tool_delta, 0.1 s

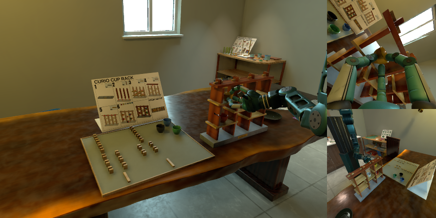R 330 351 976, -47 13 87, 73 -49 47, 23, tips 0 -20 153, 17 10 152, -17 10 152. Base. Camera 605, 1 39 92, 100 -2 0

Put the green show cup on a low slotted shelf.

R501500505500500500500i500500500m499500500 B500500500
